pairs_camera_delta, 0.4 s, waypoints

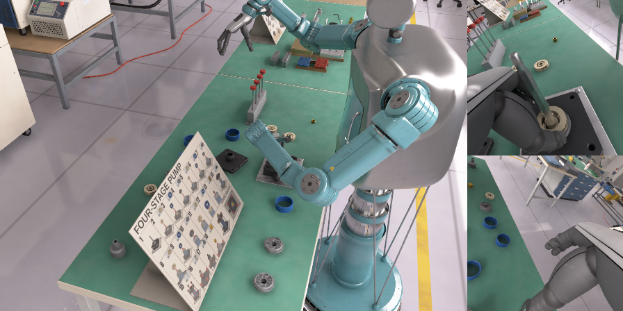R 12 -405 1613, 3 86 50, -95 18 -24, 96, tips 15 -12 123, 21 106 124, 4 106 125. L 168 9 1490, 36 75 55, -9 62 -78, 25, tips 16 -18 124, 15 -72 126, 6 -45 64. Base. Camera 1783, 0 -79 -62

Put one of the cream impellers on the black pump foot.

R: position x=-1 y=+0 z=+1 rotation rx=+0.4 ry=+0.5 rz=+0.4 | L: position x=+0 y=+1 z=+1 grip=+8 thumb thumb_x=+0 thumb_y=+7 thumb_z=+0 index index_x=+0 index_y=-8 index_z=+0 middle middle_x=+0 middle_y=+1 middle_z=+2 | base forward=+0 left=+0 turn_left=+0.0
